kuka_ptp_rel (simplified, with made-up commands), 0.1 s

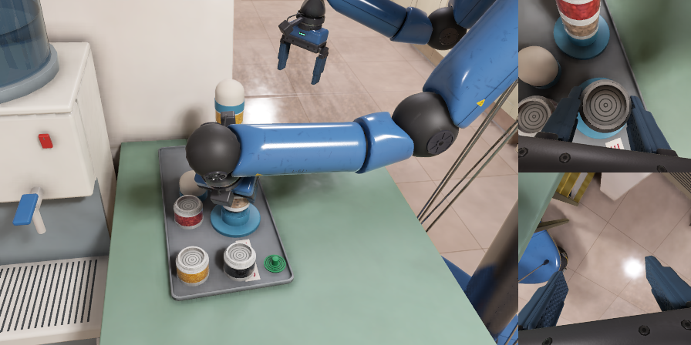R joints -13 16 94 2 -105 117, 534 -105 108, 7 5 -100, 97 -24 6, 94. L joints 34 24 70 33 -108 69, 512 367 80, 7 -57 -82, -99 -12 0, 54. Torso joints 730. Base. Camera 285 931 625, 24 -74 -63, -93 -35 6

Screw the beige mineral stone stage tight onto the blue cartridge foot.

R: PTP_REL {A1 -0.03, A2 -0.04, A3 0.10, A4 -0.01, A5 -0.04, A6 0.02}
L: PTP_REL {A1 0.11, A2 0.05, A3 -0.17, A4 -0.03, A5 0.05, A6 -0.17}
L: GRIP(44.2)
